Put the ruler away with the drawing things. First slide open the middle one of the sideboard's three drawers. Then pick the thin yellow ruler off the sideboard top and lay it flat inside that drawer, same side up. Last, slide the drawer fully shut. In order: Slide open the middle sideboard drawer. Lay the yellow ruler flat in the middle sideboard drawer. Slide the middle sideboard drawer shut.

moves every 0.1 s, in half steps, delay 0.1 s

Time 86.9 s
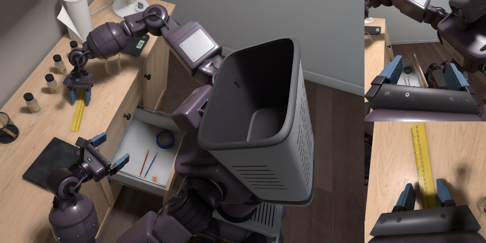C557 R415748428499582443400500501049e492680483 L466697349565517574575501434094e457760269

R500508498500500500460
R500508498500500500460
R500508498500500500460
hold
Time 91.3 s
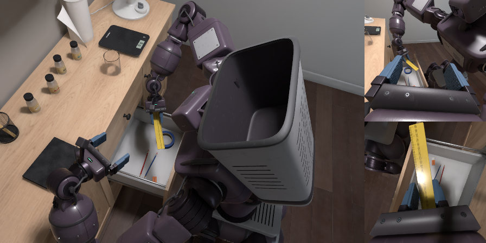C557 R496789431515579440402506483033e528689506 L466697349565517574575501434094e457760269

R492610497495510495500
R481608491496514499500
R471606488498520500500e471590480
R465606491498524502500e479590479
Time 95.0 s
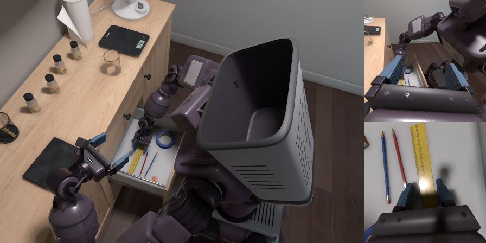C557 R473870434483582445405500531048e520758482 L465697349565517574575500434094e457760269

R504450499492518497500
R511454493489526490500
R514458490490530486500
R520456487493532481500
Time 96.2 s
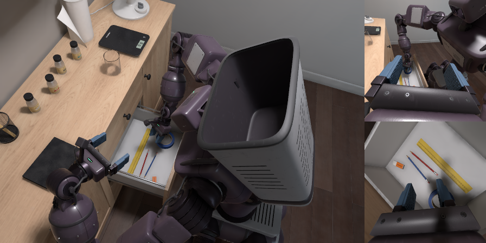C557 R496831435462585462443511582048e523723502 L465697349565517574575501434094e457760269

R575430539503528510500
R581438540503528510500
R585446540501528510500
R593454539499528508500
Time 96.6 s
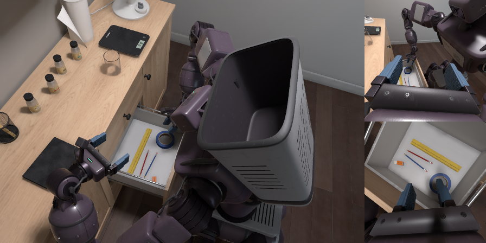C557 R513817444449582474461505592048e544713510 L465697349565517574575501434094e457760269

R598464534499528506500
R604476524501530504500
R607490517501534504500
R602506508502536502500e525532497
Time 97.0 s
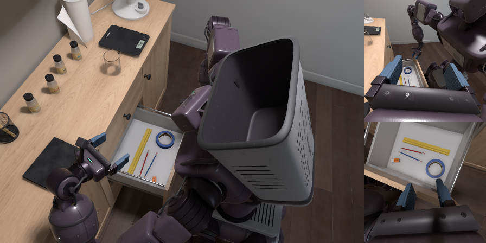C557 R534809450442580487483504598048e561705511 L466697349565517574575501434094e457760269

R591522502504536501500e513558496
R569542497506538499500e503586490
R547560492505538497500
R517570492503534496500
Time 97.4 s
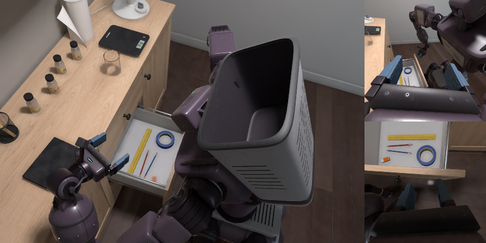C557 R551816451440580505511501599048e565716510 L466697349565517574575501434094e457760269

R497570494502528498500
R488554496500520498500
R490534499500512498500
R494514499
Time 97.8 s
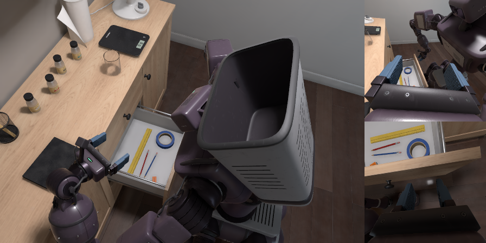C557 R551828450443581517529501596048e564734506 L466697349565517574575501434094e457760269

R498504500
hold
R500500500
R500500500
R494500503
R483500506
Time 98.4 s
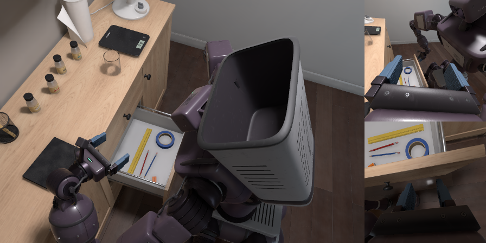C557 R551830450444581518530500595048e563735506 L466697349565517574575501434094e457760269

R468502510e482494501
R456502514502500502500e475492503
R436504521501500504500e473488504
R415506529503500508500e471486504
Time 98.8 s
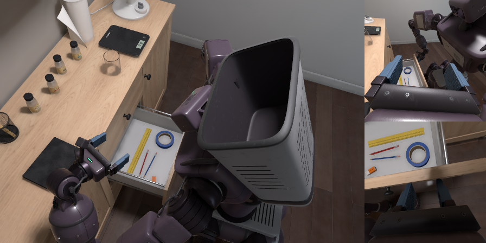C557 R544830451444581518530500595048e560734506 L466697349565517574575501434094e457760269

R399510532503500508500e465488503
R396512534503500508500e464492501
R394514534503500510500e464496499
R394514536505500511500e464500497
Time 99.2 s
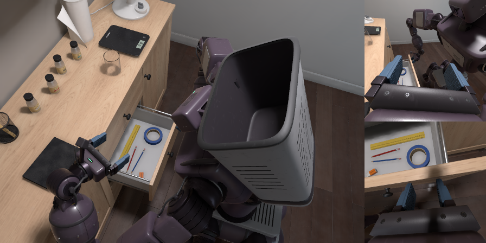C557 R525831458439577519530500595048e554731507 L466697349565517574575501434094e457760269

R394514534503500510500e464500495
R394514534503500508500e462502495
R392514534503500508500e461504493
R396514534503500508500e463508493
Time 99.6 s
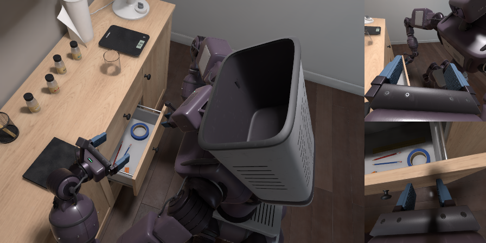C557 R504833464433571521530500595048e547731506 L466697349565517574575501434094e457760269

R397512532503500508500e463506491
R401512533503500506500e461506491
R409508530
R424506524
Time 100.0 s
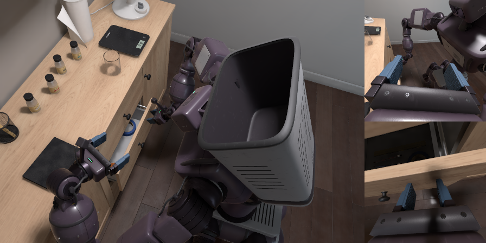C557 R484835471429567523530500595048e540732504 L466697349565517574575501434094e457760269

R443504518
R456502514
R464502511
R468500510
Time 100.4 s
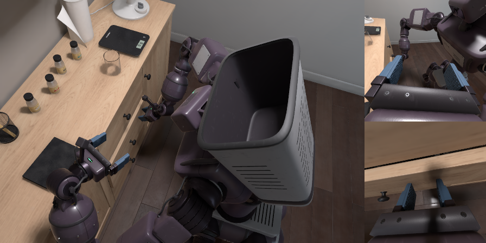C557 R473835474430567523530500595048e535732503 L466697349565517574575501434094e457760269

R473500508
R479500507
R485500504
hold
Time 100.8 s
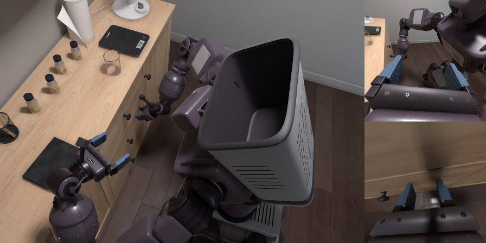C557 R470835475430568522530500595048e533732503 L466697349565517574575501434094e457760269

hold
R494496503500500502540
R504492499500502500540
R527482492500506498540e507484507
R553474483499508494540e516476512
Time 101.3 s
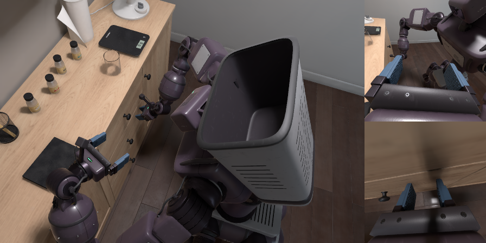C557 R470834475430568523532500595048e533732503 L466697349565517574575501434094e457760269

R576470478497508492540e528474516
R584466477495510491532e534472517
R578468476495510493500e530476514
R563472481497508494500
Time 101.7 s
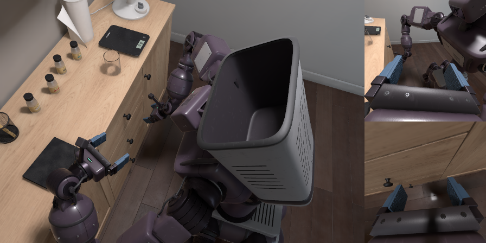C557 R486827470436572526538500593094e539726506 L466697349565517574575501434094e457760269

R544482486499506494500
R525488493
R513494496500502500500
hold
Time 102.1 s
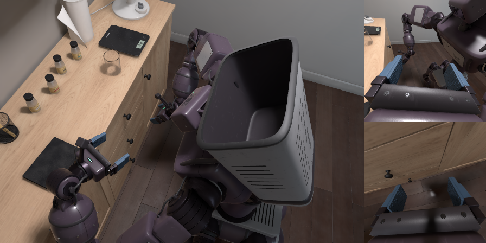C557 R494823468439574528541500591094e543723508 L466697349565517574575501434094e456760269

hold
hold
hold
hold
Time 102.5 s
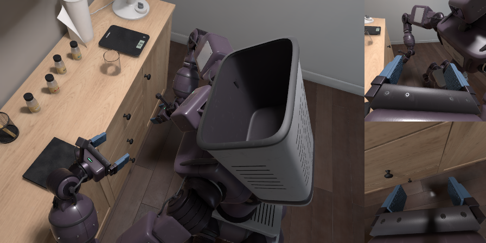C557 R495823468439574528542500591094e543723508 L466697349565517574575501434094e456760269

hold
hold
hold
hold
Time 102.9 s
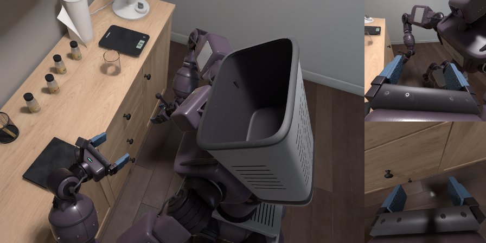C557 R495823468439574528542500591094e543723508 L466697349565517574575501434094e456760269

done
